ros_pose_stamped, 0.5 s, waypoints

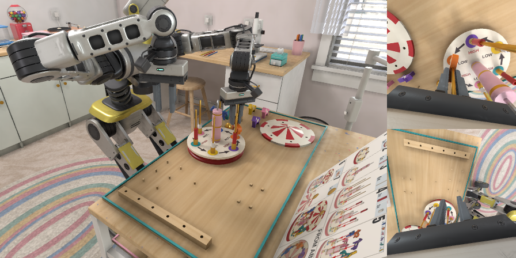R 385 -270 240, 0 0 -100, -93 -38 0, 26. L 460 12 100, 0 0 -100, -61 -79 0, 13. Base. Camera 793 -739 527, -49 72 -50, 83 56 0
right_pose: {position: {x: 0.3850, y: -0.2698, z: 0.2401}, orientation: {x: 0.830, y: -0.557, z: 0.000, w: 0.002}}
right_gripper: {position: 0.0262}
left_pose: {position: {x: 0.4599, y: 0.0122, z: 0.1002}, orientation: {x: 0.946, y: -0.324, z: -0.002, w: 0.000}}
left_gripper: {position: 0.0135}
base: {forward: 0.0000, left: 0.0000, turn_left: 0.000}

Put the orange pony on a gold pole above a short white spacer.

right_pose: {position: {x: 0.3851, y: -0.2694, z: 0.2406}, orientation: {x: 0.830, y: -0.557, z: 0.000, w: 0.002}}
left_pose: {position: {x: 0.4599, y: 0.0122, z: 0.1002}, orientation: {x: 0.945, y: -0.327, z: 0.000, w: -0.001}}
left_gripper: {position: 0.0265}
base: {forward: 0.0000, left: 0.0000, turn_left: -0.001}
